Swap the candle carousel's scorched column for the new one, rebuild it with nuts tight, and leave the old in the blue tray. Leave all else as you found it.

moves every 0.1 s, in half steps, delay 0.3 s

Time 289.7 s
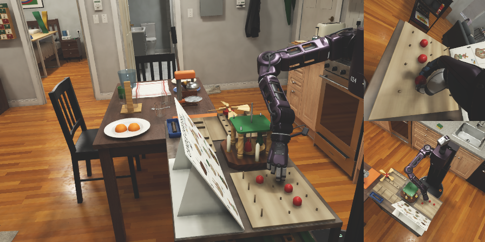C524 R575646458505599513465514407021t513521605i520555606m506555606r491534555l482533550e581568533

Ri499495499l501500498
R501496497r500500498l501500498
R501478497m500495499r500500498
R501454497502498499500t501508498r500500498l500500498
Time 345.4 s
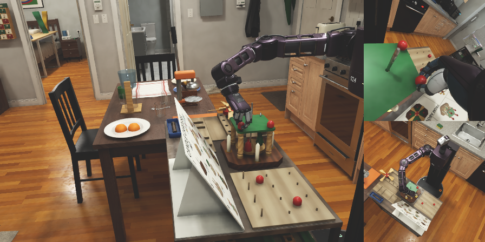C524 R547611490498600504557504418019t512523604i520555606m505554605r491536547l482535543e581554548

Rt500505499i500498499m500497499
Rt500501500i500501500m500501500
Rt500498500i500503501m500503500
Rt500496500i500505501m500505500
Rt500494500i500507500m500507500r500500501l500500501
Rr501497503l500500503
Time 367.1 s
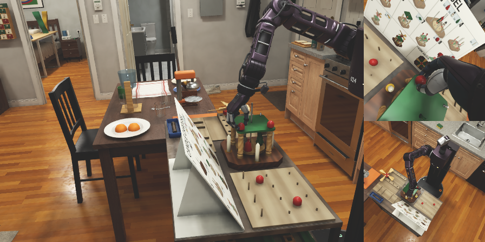C524 R547611490526596502404526493019t512523604i520554605m505555605r492535547l482535543e587519535

R506502500500630500500e491524456
R506502500500628500500
R508500499500628500500e498512451
R507500497502626499500e500508448
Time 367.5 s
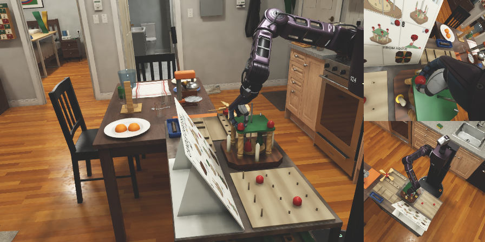C524 R547611491518596481433527570019t513523604i520554605m505554605r492536547l482535543e583529536

R507500495502622499500e501510454
R507502495501604497500e506498452
R506502498499578498500e515478442
R503500497500544500500
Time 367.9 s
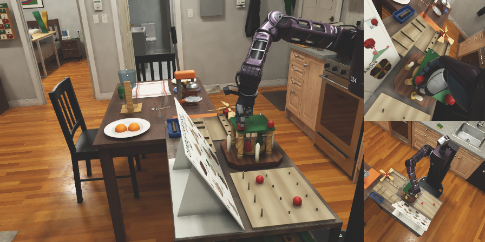C524 R547612491496597474511526596019t513523604i520554605m505555605r492536547l482535543e582531527

hold
hold
R500502500499484498500t501509498
R500502500499464498500t501504499i499498499m500498499e496502510
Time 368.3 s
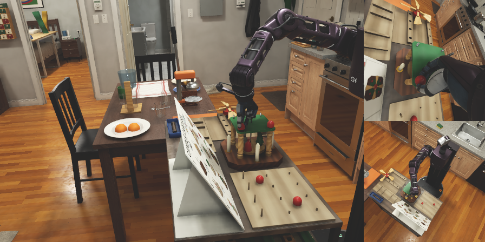C524 R547612491485597479552526581019t513523604i520554605m505555605r492536547l482535543e584529517

R498500501500430500500t500499500i500501500m500501500e495498526
R497500499500400500500t499497500i500503500m500503500
R497500499500384500500t499496500i500505500m500505500e499488539
R498500496500382500500t499496500i500504500m500505500e495498552
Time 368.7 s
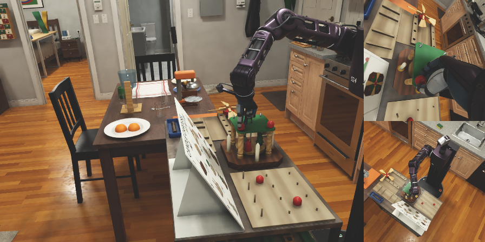C524 R547612491489597476540526588020t514523604i520555605m505555605r492536547l482535543e584529518

R498498496500382500500m500503500e493508563
R498498496500380500500i500503500m500503500r500499503l500498502e493518572
R498500496500382500500l500498505e494528576
R498500494500384500500r500498504l500500504
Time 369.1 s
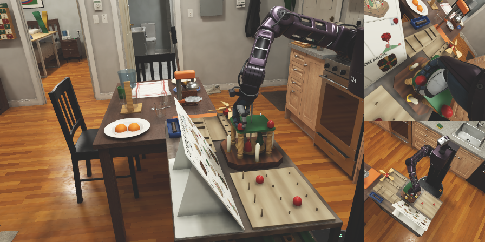C524 R547612491507597475474526593028t513519604i520559605m505559605r492536547l482535543e584527526

R500500494500382500500t500499501m500501501r500499504l500500502
R501498493500382500500r500499504l501500501
R504498494500382500500r500500504l500500501e505508545
R504500494500382500500r500500502
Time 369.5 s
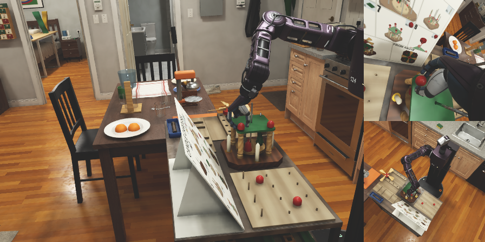C524 R547612491524596488414527543032t513517604i520562605m505562605r492535550l482533547e583531540

R504500494500382500500l500500501
R504500494500382500500r500500501l501499502
R505498496500382500500
R505500496502382499500
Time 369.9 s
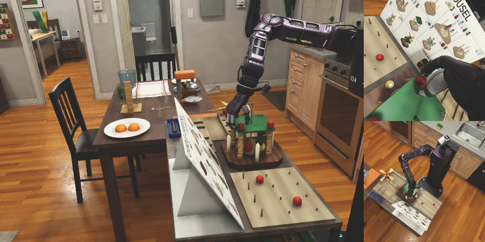C524 R547612490525596509410526465034t513516605i520562605m505562606r492534555l482534548e584533550

R505500496500382500500
R507500497500380500500e492540480
R508500499500378500500e490524465
R506498500501380502500e487516453
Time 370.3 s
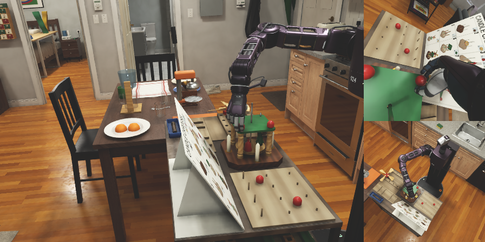C524 R547612490508596525473527407034t513516605i520562605m505562606r492534556l482533550e583543554

R506498498500380500500e490502444
R506502500502380499500e492480432
R505498502503380501500e493468429
R503496503503382501500e500452425
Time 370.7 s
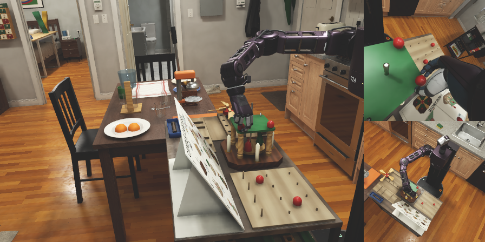C524 R547612490486597522551526418034t513516605i520562605m505562606r492534556l482533550e581549548

R503500503502380499500e507444417
R502498504500384500500e511444420
R501498502500400500500e513458441
R501498502502422499500
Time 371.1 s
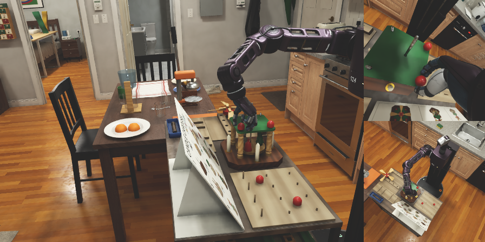C524 R547612490475597507593526473034t513516605i520562605m505562606r492534556l482533550e580543534

R501498502502454499500
R503500501500482500500e502494495
hold
hold
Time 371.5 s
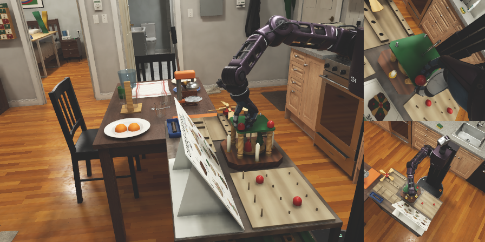C524 R547612490476597489588526539034t513516605i520562605m505562606r492534556l482533550e582535522

hold
Rt499505500i500496501m500494500
hold
Rt500505500i500495500m500494500
Rt500505500i500493500m500494500
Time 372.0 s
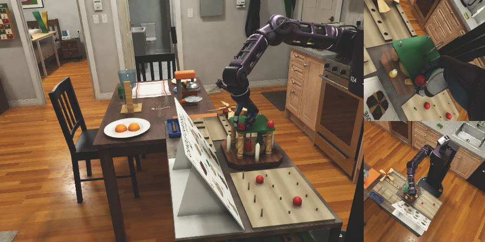C524 R547612490477597487585526546034t513516605i520562605m505562606r492534556l482533550e582534521

Rt500501500i500493500m500494500
Ri500494500m500496500
Rt500505499i500498499m500498499r500500499
Rt501511497i499497498m500497497r500500498l500501499
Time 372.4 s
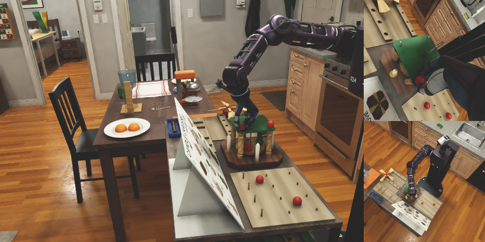C524 R547612490477597487585526546024t512521605i520557606m505556606r492534556l482533550e582534521

R498500496500512500500t501515496i499495498m500495497r500500497l500500498
R501500497500534500500i499494498
R503500497501566502500i499493498m500492497r500500498l501500498e493518526
R504500494501598502500t503512497r500500498l501500498e490532549
